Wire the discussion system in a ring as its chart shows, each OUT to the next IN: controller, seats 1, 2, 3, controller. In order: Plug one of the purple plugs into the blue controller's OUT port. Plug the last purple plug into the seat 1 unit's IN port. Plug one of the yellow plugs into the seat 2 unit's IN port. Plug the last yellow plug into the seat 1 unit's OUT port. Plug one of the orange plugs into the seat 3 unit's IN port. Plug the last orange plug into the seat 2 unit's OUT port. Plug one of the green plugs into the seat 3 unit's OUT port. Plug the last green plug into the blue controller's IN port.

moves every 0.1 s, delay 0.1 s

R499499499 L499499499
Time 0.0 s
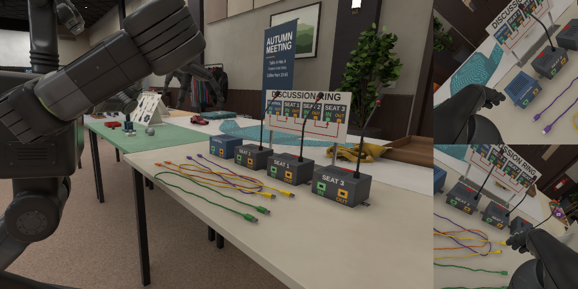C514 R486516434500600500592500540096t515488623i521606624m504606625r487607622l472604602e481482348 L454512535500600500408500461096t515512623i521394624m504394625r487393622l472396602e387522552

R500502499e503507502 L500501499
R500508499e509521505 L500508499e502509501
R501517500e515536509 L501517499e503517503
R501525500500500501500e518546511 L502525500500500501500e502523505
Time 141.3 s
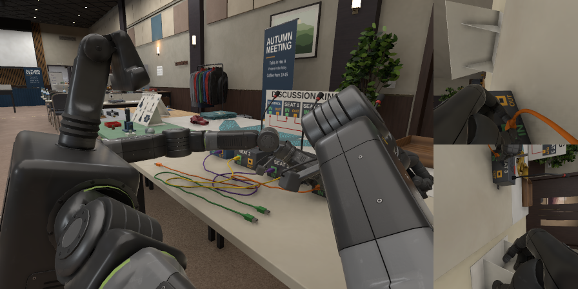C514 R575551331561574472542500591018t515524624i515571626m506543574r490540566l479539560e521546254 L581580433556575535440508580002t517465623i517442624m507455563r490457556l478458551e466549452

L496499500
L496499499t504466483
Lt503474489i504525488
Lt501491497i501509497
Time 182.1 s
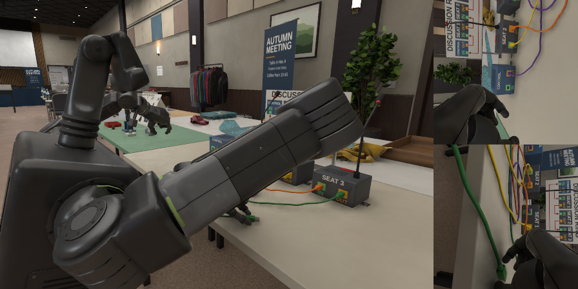C514 R520588399571571494514493599016t512525624i515568626m506543574r490540566l479539559e537513338 L441550505488575565402500481019t515477624i516430625m506457574r490460566l479461560e353546472

Rt503505500i501493500
Rt503505500i501493500
Rt503506500i501493500
Rt503506500i501493500
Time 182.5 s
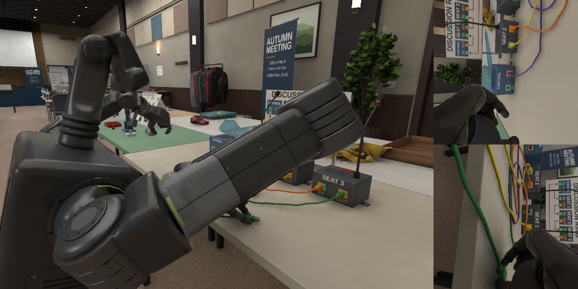C514 R520588400571570495514493599007t513530624i516560626m506543574r490540566l479539559e537513338 L441551505488575565402500481019t515477624i516430625m506457574r490460566l479461560e353546472

R500498498t502506500i501492499
R500492498t502505498i501492497
R501482499t503514495i502484493m500500498r500501498l500500498
R503471501t503519493i503481492m500500497r500500497
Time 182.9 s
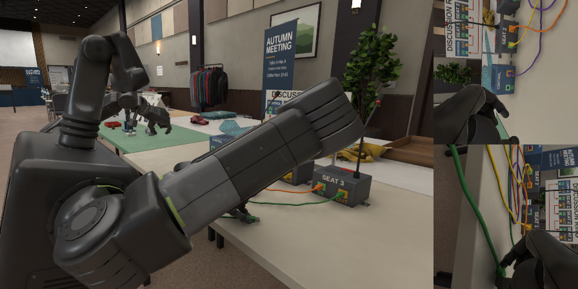C514 R520588399571571495514493599004t514531625i516557627m506543574r490540566l479539559e537513337 L441551505488575565402500481019t515477624i516430625m506457574r490460566l479461560e353546472

R505464503t502513496i502489496m500500497l501500497
R507465504m500500497r500500497
R507470505m500500497r500500497l501501498
R505481503m500500497l500500498e495490490
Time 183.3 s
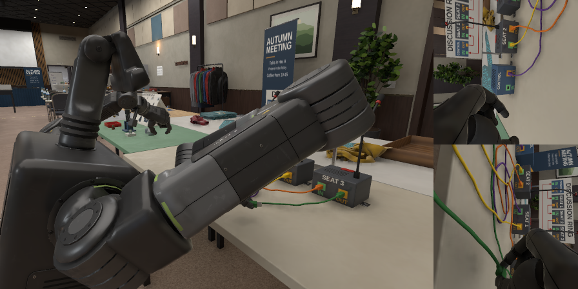C514 R522576401571571495514493599003t514531624i516556626m506543571r490540563l479539556e536507330 L441550505488575565402500481019t515477624i516430625m506457574r490460566l479461560e353546472

R502490501m500500497r500500497l500500498
hold
Rm500500497r500500497l500500498
hold
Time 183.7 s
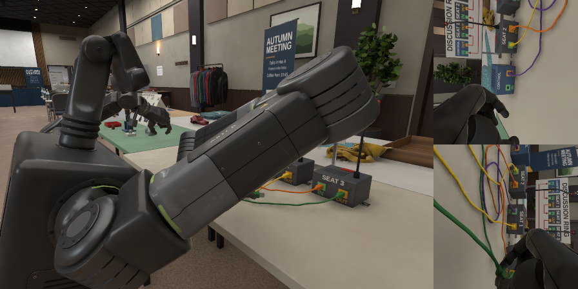C514 R523571402571571495514493599003t514532624i516556626m507543566r491540559l479540553e535504327 L441551505488575565402500481019t515477624i516430625m506457574r490460566l479461560e353546472

hold
Rt501512497m500501498r499501499l500501499
hold
B500504500
Rm500501498r500501499l500501499 B501511500
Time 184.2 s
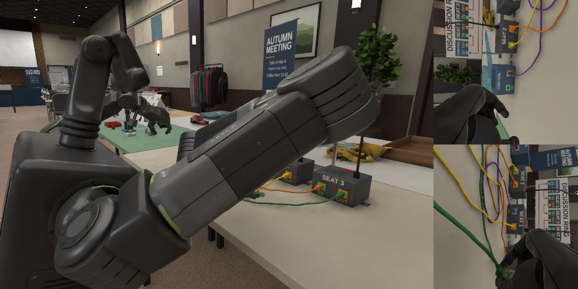C514 R523571402571571495514493599004t513531624i516556626m507544564r490541557l478541552e534504327 L441550505488575565402500481019t515477624i516430625m506457574r490460566l479461560e353546473

B502522500
B503532500
Rr500502499 B503542499
B504549499
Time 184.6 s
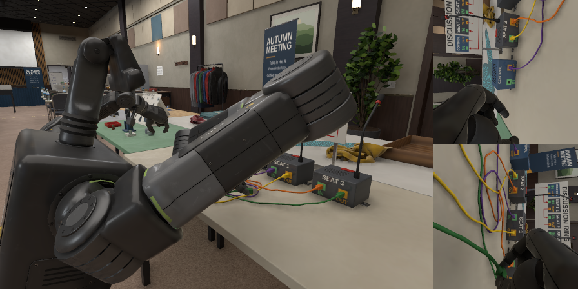C514 R517571412570571495514493599004t513531624i516556626m507545562r490542556l478541551e528504337 L435550515488575565402500481019t515477624i516430625m506457574r490460566l479461560e347546483

B505556499
B505561500
B505565500
R500499499 B505568500
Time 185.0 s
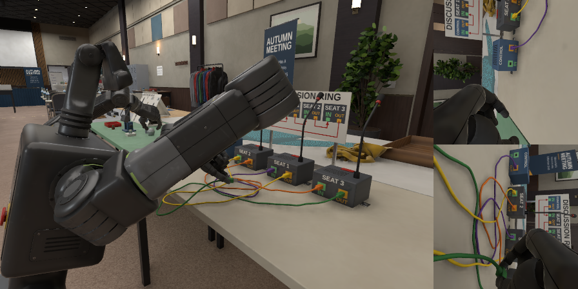C514 R505571429571571495514493599004t512531624i516556626m507545562r490543556l478541551e518504352 L424550533488575565402500482019t515477624i516430625m506457574r490460566l479461560e337546498

B506569499
B505568499
B505565500
Rt504513496 B505560500
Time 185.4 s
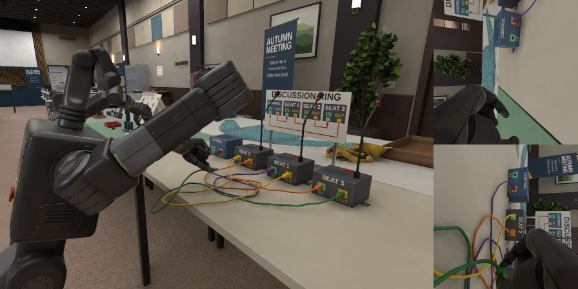C514 R490571453571571494515493599004t512531624i516556626m507545562r490543556l478541551e503504375 L408551557488575565402500482019t515477624i516430625m506457574r490460566l479461560e322546521

B505554500
B504548499
B503540499
B502532500
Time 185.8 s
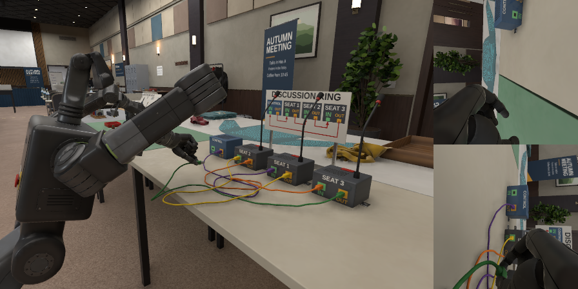C514 R478571473571571494515493599004t513532624i516556626m507545562r490543556l478541551e489504397 L396551576488575565402500482019t515477624i516430625m506457574r490460566l479461560e308546544

B502522500
B501511500
hold
hold
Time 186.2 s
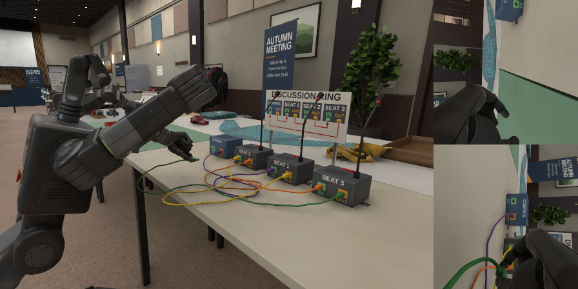C514 R474571478571571494515493599004t513532624i516556626m507545562r490543556l478541551e485505402 L393551581488575565402500482019t515477624i516430625m506457574r490460566l479461560e305546549

hold
hold
L499500500
R500499499
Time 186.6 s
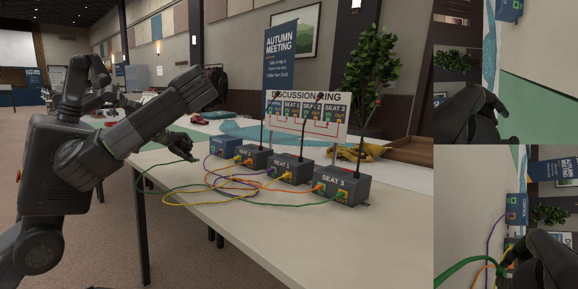C514 R474571478571571494515493599004t513532624i516556626m507545562r490543556l478541551e485504403 L393551581488575565402500482019t515477624i516430625m506457574r490460566l479461560e305546549

hold
hold
R500499500
R499499511500496500500t503515496i502486495
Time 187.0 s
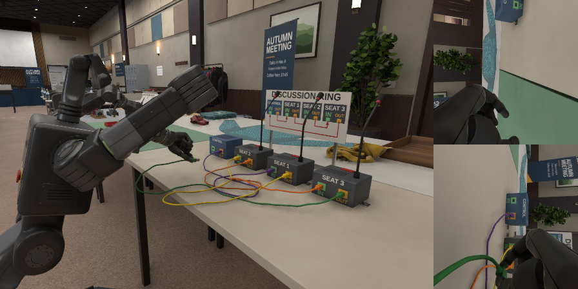C514 R475571477571571494515493599004t513532624i516556626m507545562r490543556l478541551e485504403 L393550581488575565402500482019t515477624i516430625m506457574r490460566l479461560e305546549

R498500523501492501500
R498501537501487501500
R498502545501484502500e504510514 L500498499
R498501550502482501500t504518494i503482493e503510516
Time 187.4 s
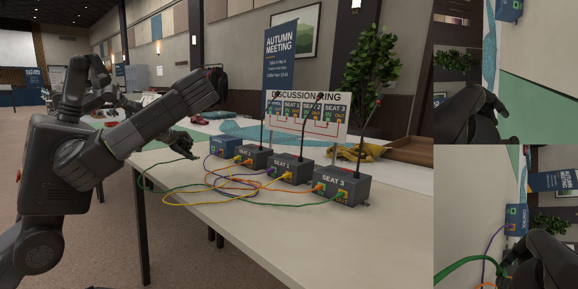C514 R474572488570571503504493600004t513532624i516556626m507545562r490543556l478541551e486506405 L393550581488575565402500482019t515477624i516430625m506457574r490460566l479461560e305546549

R498501552502481502500t504521492i504479491e503511516
R498501553502481502500t505524491i505476490e503514519
R499501554502481502500t505527489i505474487e502515521
R499501553502481502500t506529487i506471485e500513522
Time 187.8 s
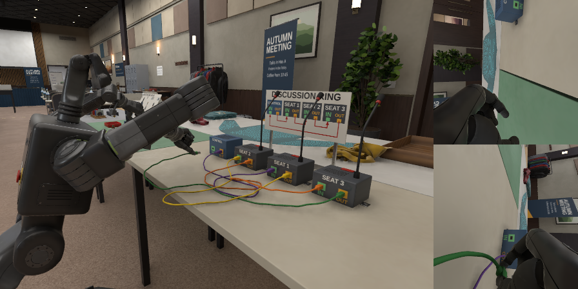C514 R473573509566573520480491598003t513533624i516556626m507545562r490543556l478541551e487510412 L393550581488575565402500482019t515477624i516430625m506457574r490460566l479461560e305546549

R500501553502481502500t506531487i506470484
R503503552502482501500
R507505550502484501500
R513506544502488501500
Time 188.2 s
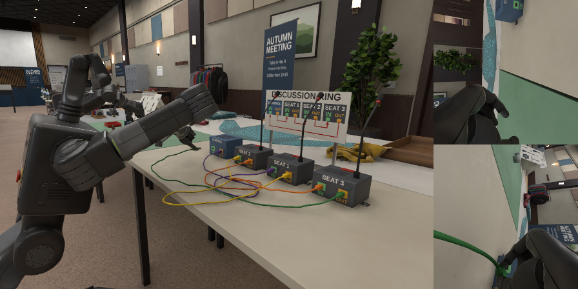C514 R474574532557574536457490589003t512533624i517556626m507545562r490543556l478541551e486516423 L393550581488575565402500482019t515477624i516430625m506457574r490460566l479461560e305546549

R518507538501491501500
R523508530501494501500
R524509525e496515519
R523508519
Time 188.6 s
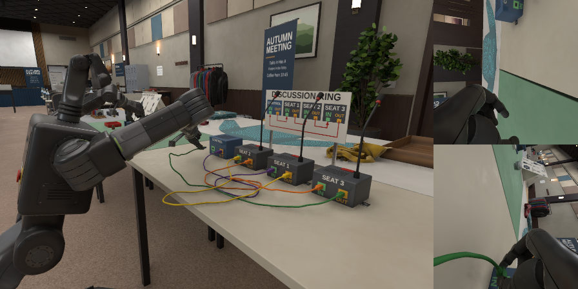C514 R480577544553574541449489585003t511533624i517556626m507545562r490543556l478541551e483518430 L393550581488575565402500482019t515477624i516430625m506457574r490460566l479461560e305546549

R518507514501499500500e500517512
R511503507t508531487
R504501502t509528488i505474487
Rt508527489i504475488
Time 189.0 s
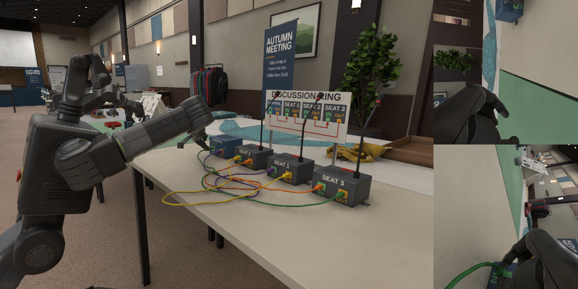C514 R486580549552574543448488585003t511533624i517555626m507545562r490543556l478541551e483523434 L393550581488575565402500482019t515477624i516430625m506457574r490460566l479461560e305546549

Rt508519494i503483493l500501499
Rt506515495i502487495
hold
hold
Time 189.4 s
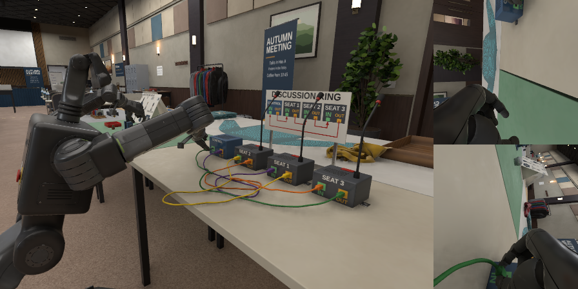C514 R486580549552574543448488585003t514533624i516557626m507545562r490543556l478542550e483524434 L393550581488575565402500482019t515477624i516430625m506457574r490460566l479461560e305546549

hold
hold
hold
hold
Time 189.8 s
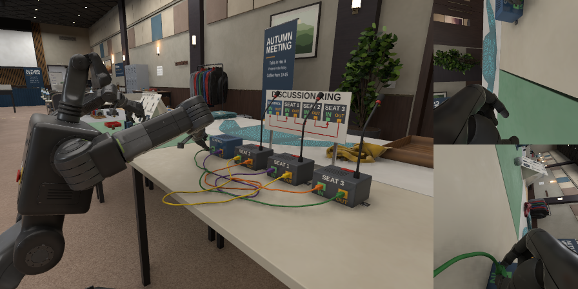C514 R486580549552574543448488585003t515533624i516557626m507545562r490543556l478542550e483524434 L393550581488575565402500482019t515477624i516430625m506457574r490460566l479461560e305546549

hold
Rt502514496i503485494l500499501
hold
hold
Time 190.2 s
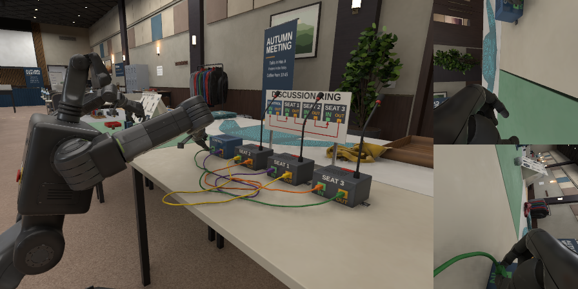C514 R486580549552574543448488585004t515532624i517557626m507545562r490543556l478542551e483524434 L393550581488575565402500482019t515477624i516430625m506457574r490460566l479461560e305546549

hold
hold
hold
hold
Rt501516495i501486495
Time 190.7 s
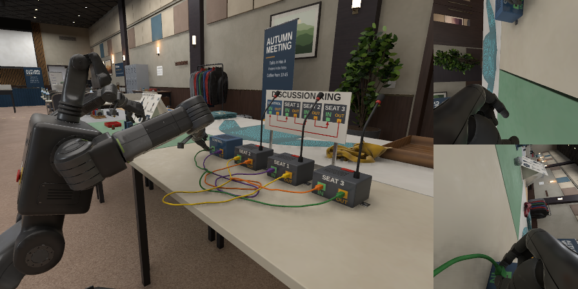C514 R486580549552574543448488585004t515532624i517556626m507545562r490543556l478541551e483524434 L393550581488575565402500482019t515477624i516430625m506457574r490460566l479461560e305546549

hold
hold
hold
hold
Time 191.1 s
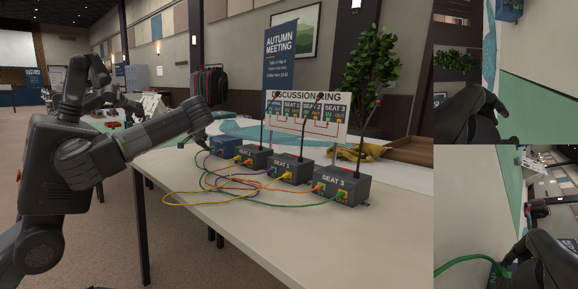C514 R486580549552574543448488585004t514532624i516557626m507545562r490543556l478541551e483524434 L393550581488575565402500482019t515477624i516430625m506457574r490460566l479461560e305546549

hold
hold
R500499499499499501500e500503502
R501499500499498502500e501505502
R502499501498497503500e502508501
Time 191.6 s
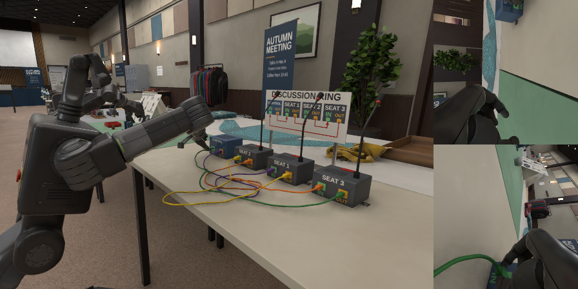C514 R486580549551575543447488584004t514532624i516557626m507545562r490543556l478541551e483524434 L393550581488575565402500482019t515477624i516430625m506457574r490460566l479461560e305546549

R503499501499497503500
R502499501499497503500
R502499501499498503500
R502500502
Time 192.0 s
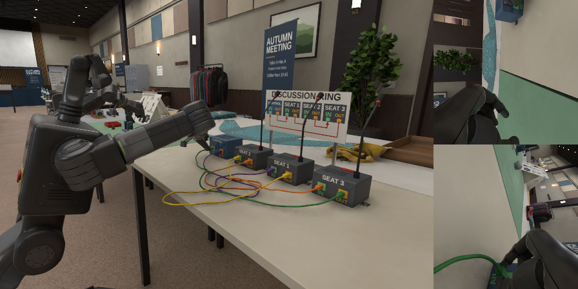C514 R487580550547577543445487582004t514532624i516557626m507545562r490543556l478541551e484527434 L393550581488575565402500482019t515477624i516430625m506457574r490460566l479461560e305546549

R503500502
R502500502
R503499502
R503498502
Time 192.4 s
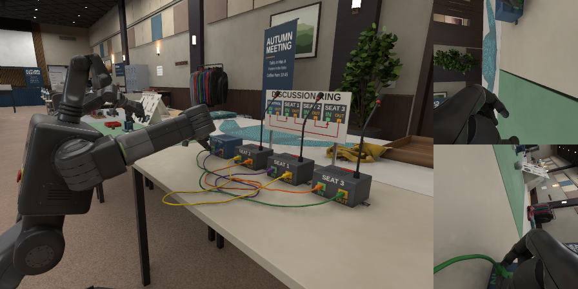C514 R488581552546578543445487582004t514532624i516557626m507545562r490543556l478541551e485530435 L393550581488575565402500482019t515477624i516430625m506457574r490460566l479461560e305546549

R504498502
R504499501t502516495i503483494
Rt502520493i504480492 L500499499
Rt501523492i504477490
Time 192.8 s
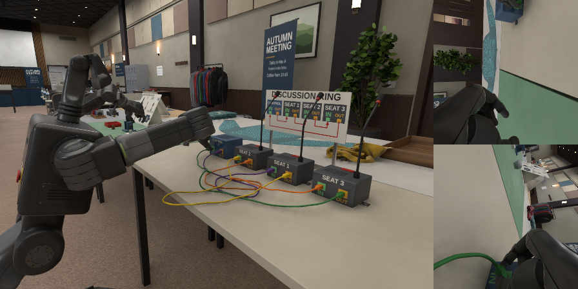C514 R489581553546578543445487582004t514532624i518556626m507545562r490543556l478541551e484531436 L393550581488575565402500482019t515477624i516430625m506457574r490460566l479461560e305546549

Rt502526490i503475488
Rt501529488i499473486
Rt503531486i503470484
hold
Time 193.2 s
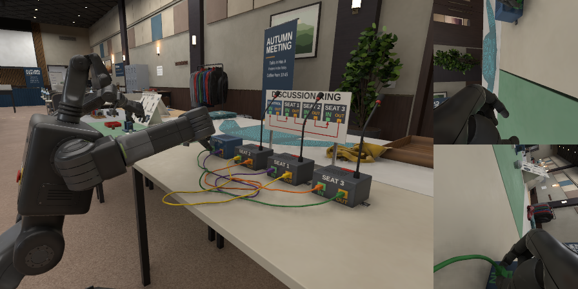C514 R489581552546578543445487582003t513533624i517556626m507545562r490543556l478541551e484531436 L393550581488575565402500482019t515477624i516430625m506457574r490460566l479461560e305546549

R501498500t506534484i506468482
R503497501t506536483i507465480
R505497502t506536482i507465479
R507497503
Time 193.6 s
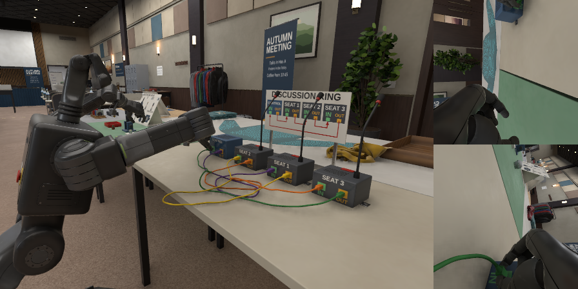C514 R489581553546578543445487582003t513533624i516556626m507545562r490543556l478541551e484532436 L393550581488575565402500482019t515477624i516430625m506457574r490460566l479461560e305546549

R509498504
R510498505
R512498505
hold
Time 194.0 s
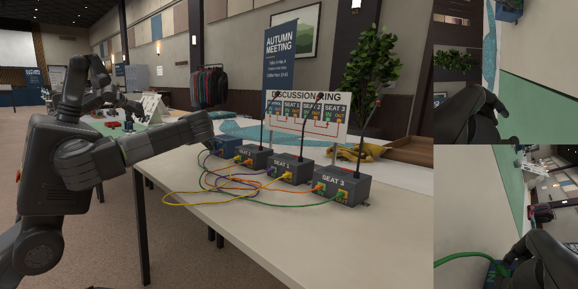C514 R490580554545578542444488582003t515532624i517555625m507545562r490543556l478541551e484534438 L393550581488575565402500482019t515477624i516430625m506457574r490460566l479461560e305546549

R509498503
R506498501
R504499500
R503499499
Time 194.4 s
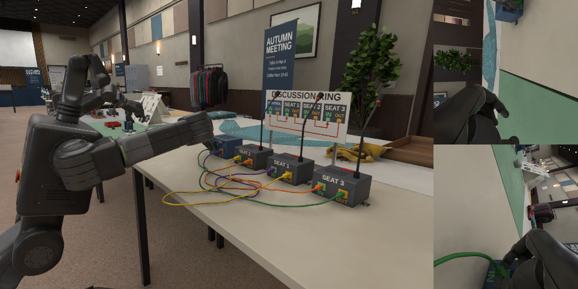C514 R490580554545578542444488582003t515532624i517555625m507545562r490543556l478541551e484534438 L392550581488575565402500482019t515477624i516430625m506457574r490460566l479461560e305546549

R503499499501501500500
hold
R504498500
hold
hold
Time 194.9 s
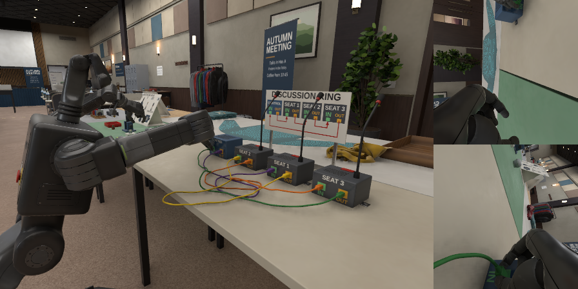C514 R490580554545578542445487583003t514532624i517555625m507545562r490543556l478541551e484534437 L393550581488575565402500482019t515477624i516430625m506457574r490460566l479461560e305546549

R501498498
R498498496t506537483i507465479
R498498496e499492498
Rt505528489i505473486e498494500
